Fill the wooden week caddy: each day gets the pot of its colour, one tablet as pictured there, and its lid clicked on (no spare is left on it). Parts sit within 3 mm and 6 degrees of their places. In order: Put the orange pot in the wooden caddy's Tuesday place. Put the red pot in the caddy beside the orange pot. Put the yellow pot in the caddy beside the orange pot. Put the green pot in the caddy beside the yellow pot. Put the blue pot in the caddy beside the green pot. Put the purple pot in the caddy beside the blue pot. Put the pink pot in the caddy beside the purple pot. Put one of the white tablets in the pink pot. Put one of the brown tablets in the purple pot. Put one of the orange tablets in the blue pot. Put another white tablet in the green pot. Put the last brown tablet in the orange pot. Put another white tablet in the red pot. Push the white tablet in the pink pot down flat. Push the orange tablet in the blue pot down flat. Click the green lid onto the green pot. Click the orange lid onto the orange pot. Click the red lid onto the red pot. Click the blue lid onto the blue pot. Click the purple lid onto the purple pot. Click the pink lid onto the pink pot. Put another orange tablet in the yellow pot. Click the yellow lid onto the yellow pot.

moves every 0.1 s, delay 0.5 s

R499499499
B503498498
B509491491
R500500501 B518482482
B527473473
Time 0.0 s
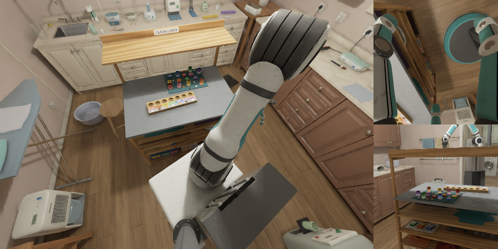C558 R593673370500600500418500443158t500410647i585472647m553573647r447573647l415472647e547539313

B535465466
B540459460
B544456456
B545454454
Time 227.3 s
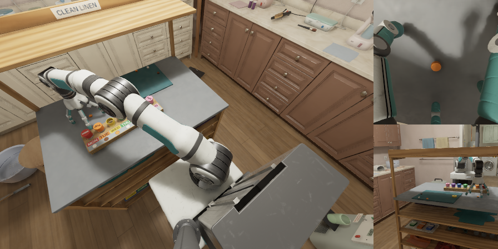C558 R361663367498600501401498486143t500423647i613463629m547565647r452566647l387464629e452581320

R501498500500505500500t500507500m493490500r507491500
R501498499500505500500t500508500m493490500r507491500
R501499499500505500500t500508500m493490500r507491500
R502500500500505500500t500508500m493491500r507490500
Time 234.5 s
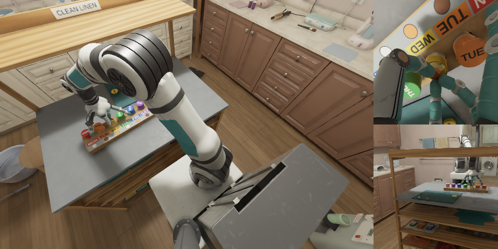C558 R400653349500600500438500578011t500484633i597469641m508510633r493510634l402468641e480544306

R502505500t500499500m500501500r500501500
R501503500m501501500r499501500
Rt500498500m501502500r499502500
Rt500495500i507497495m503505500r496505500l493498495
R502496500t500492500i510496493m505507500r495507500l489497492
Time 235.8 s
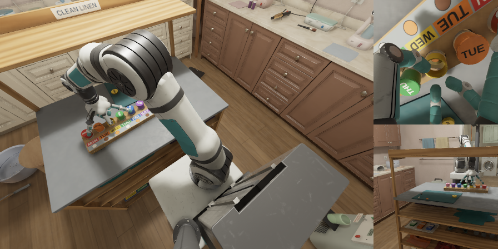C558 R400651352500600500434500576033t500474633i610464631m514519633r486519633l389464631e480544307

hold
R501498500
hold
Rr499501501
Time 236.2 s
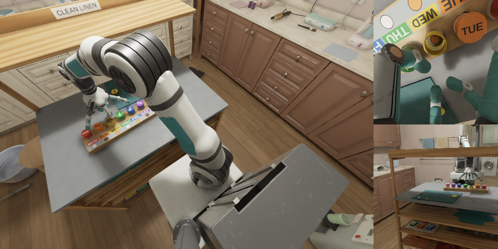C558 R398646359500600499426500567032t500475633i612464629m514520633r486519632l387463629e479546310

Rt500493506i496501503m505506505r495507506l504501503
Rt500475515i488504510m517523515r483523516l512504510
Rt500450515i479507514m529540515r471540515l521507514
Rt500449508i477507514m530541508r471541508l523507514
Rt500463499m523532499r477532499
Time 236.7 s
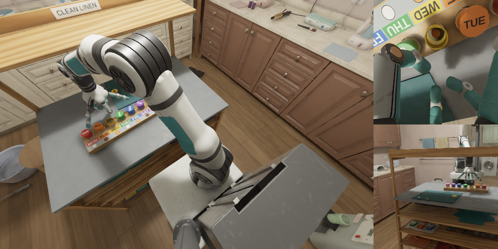C558 R398645360500600500425499566033t500475633i613463629m514520633r486519632l387463629e479546310

Rt500481496
Rm506508498
Rm502503499
hold
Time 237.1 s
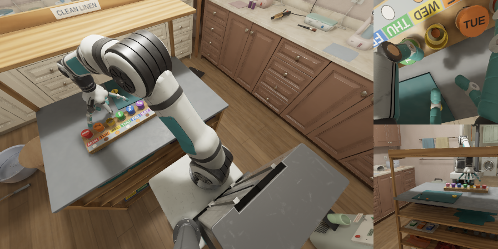C558 R398645360500600500425499566105t500439650i598468640m535548650r465549650l402468640e479546310

Rt500505501i498501501m499499500r500499500l503501501
R501499504500497500500t500510501i495502501m497496500r502496500l506502501
R501499510501493499500t500513500i492503500m495494500r504494500l509503500
R501501516502490499500i490503500m494492500r506492500l510503500
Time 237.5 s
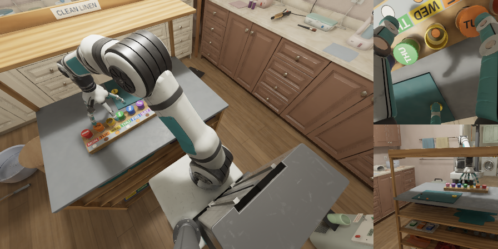C558 R398645360500600500425499566158t500411646i586472646m553572647r448572647l414472646e479546310

R501502519502488499500t500506499i491503499m494492499r506492499l510503499
R501504522503485499500t500504500i491503500m494492500r506492500l510503500
R500507524503483499500t500504500i490503499m494492499r506492499l510504499
R497511526503482499500t500504500i490504500m494491500r506492500l510504500
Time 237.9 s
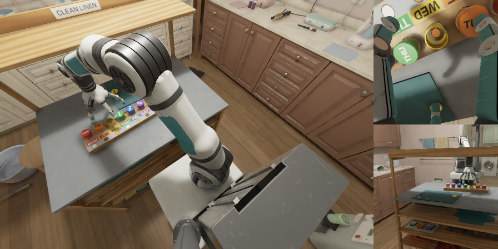C558 R398645361500600501423500563153t500418647i583473647m551569647r449569647l418473647e479546311

R496513528503482500500t500505500i489504500m493491500r507491500l510504500
R495515529502482500500t500507500i489504500m493491500r507491500l511503500
R494516529502481500500t500508500i489503500m493490500r507491500l511503500
R493515530501481500500t500508500i489503500m493490500r507491500l511503500
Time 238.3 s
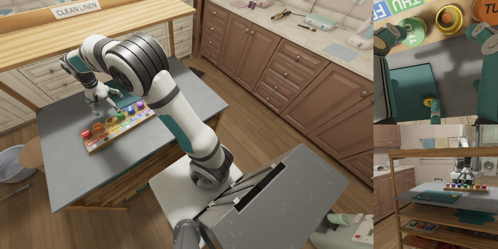C558 R398647370501600504412499547130t500427647i570477647m543559647r457559647l431477647e476550314

R492513531501481500500t500508500i489503500m493490500r507491500l511504500
R491511531500482500500t500508500i489504500m493490500r507490500l511504500
R491509531500482500500t500509500i489504500m493491500r507490500l511504500
R491505530499483500500t500510500i489504500m493491500r507490500l511504500
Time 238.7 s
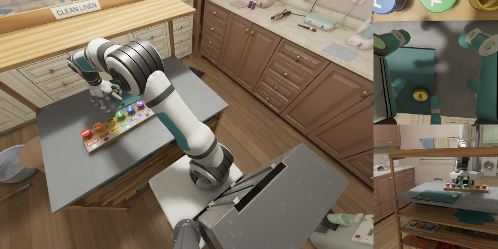C558 R396653382501600507402499521108t500434647i557482647m535549646r465549647l443482646e472557321

R492503528499484500500t500510500i495502500m497496500r503495500l505501500
R492501526499485501500t500511500i495502500m497496500r503496500l505501500
R493499523498487501500t500511500i496501500r502497500l503501500
R495498519498489501500t500501499i497501499r502497499
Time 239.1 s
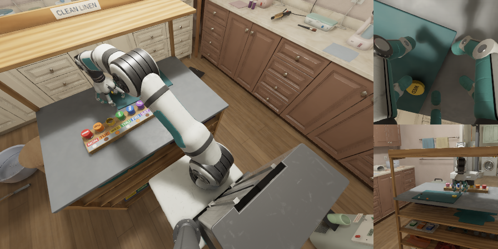C558 R391659395499600507400500494083t500444647i545485647m527537647r473538647l456486647e467568330

R496499514499492501500t500503499i492502498m495493498r505493498l508503498
R499499508500496500500t500503500i499500500m500499500r500499500l501500500
R501499502500499500500t500504501
Rt500503501r498503501l497499501
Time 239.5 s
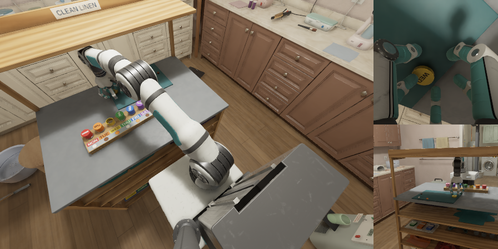C558 R387661407498600505404499471062t500457647i536488647m522530647r478531647l464488647e463582337

Rt500501499i497501499m498498499r502498499l502501499
Rt500502500i499500500m499499500r501499500l501501500
R502504500t500505500i496501500m497497500r503496500l504501500
R502508500t500504501i497501501m498497501l503501501
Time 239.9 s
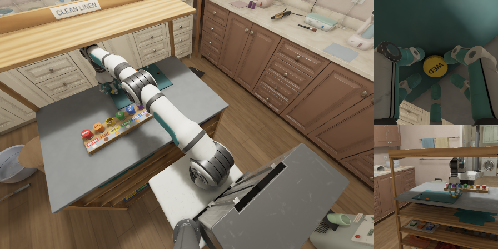C558 R386661412497600503408499461053t500462646i532490646m519527646r481526646l469490646e462591340

R502509500499500499500t500505500i496501500r503497500l504501500
R502507499t500505500i496502500m497496500r503496500l504501500
Rt500506500i495502500m497495500r503496500l505502500
Rt500505500m497495500r503496500
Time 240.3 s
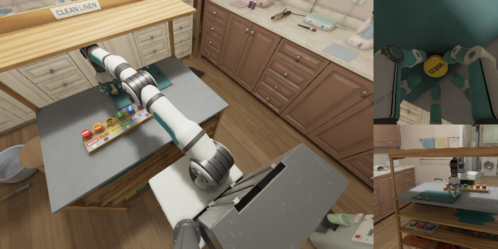C558 R386661412497600503408498461051t500464646i531490646m519527646r481526646l469490646e462591340

Rt500501500i499500500m499499500r500499500l501500500
Rt500505497i493502496m495494496r505494496l507502496
R502496499502500502500t500510495i486505493m491488492r509488493l514504493
R503492496503499503500t500514494i482506491m489484490r511484491l518506491
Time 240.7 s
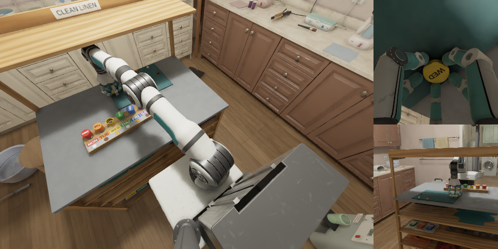C558 R386665412498600502408499461041t500471647i527491646m517523647r484523647l473491646e461593341

R505489486503497503500t500513494r511485491
R507490476503495503500
R509488465503492502500
R510487457502490500500
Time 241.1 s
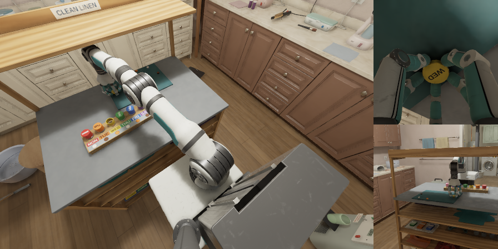C558 R386665412497600503408498461036t500473646i525492646m515521646r485521646l475492646e462591340

R511486451501488499500
R511486448500487499500
R512484447499486498500
R512484446498486498500
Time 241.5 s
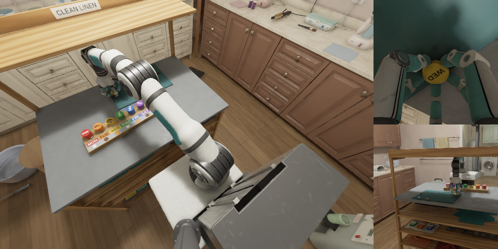C558 R388660403493599507411497455036t500474646i525492646m515521646r485521646l475492646e467572333

R512485447498486498500
R513487449498487497500
R513490454498488497500
R513493459498489498500
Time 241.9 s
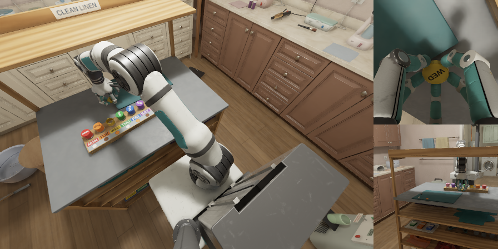C558 R392655382493600507421498439036t500474646i525492646m515521646r485521646l475492646e473555320

R512496466498491498500
R511499475498493499500
R507500486
hold
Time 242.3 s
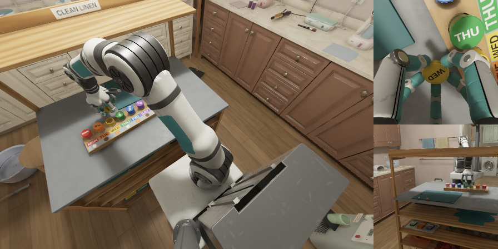C558 R397649360495600504434500425036t500474646i525492646m515521646r485521646l475492646e479545309

hold
hold
R501503500500500499500
R500506500
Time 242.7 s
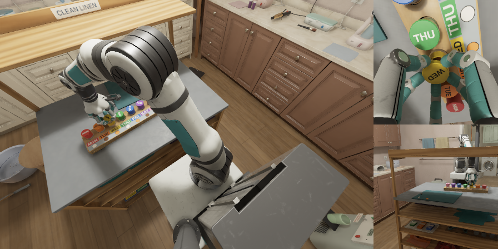C558 R401649349496600501442499418036t500474646i525492646m515521646r485521646l475492646e483541304

R500507500
R501506500
R502507500i484506492m489486492r510485492
R501508500
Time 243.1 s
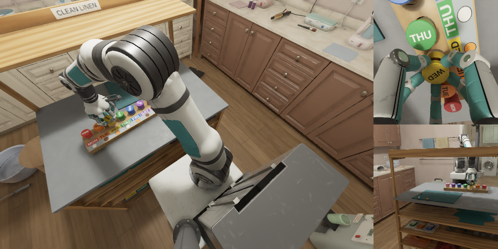C558 R401650349497600501442499418036t500474646i525492646m515521646r485521646l475492646e483542304

R501510500
R502513500
hold
hold
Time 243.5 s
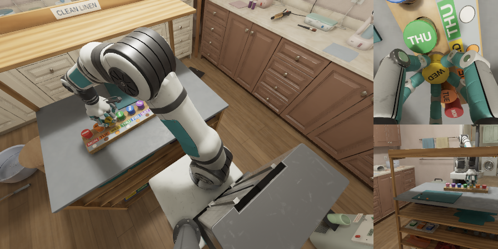C558 R400653349497600501442499418036t500474646i525492646m515521646r485521646l475492646e482543305

R501506500t500509496i488504494m492489494r508489494l513504494
R501501500t500503498i496501498m497496498r503496498l504501498
R501500500t500499500i499500500m500501500r500501500l499500500
R502499500i500501500
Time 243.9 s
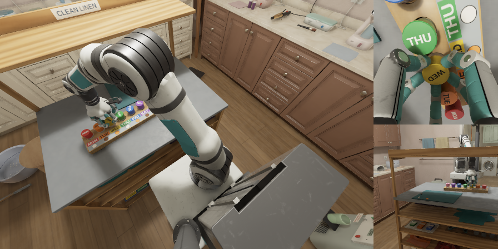C558 R400653350497600501442499418035t500474646i525492645m515521646r485521646l475492646e480543306

R502499500i501500500m500501500r500501500
Rt500499500r499500500l499500500
Rt500497500i502499500m502502500r498502500l498499500
R501498500i503499500l497499500
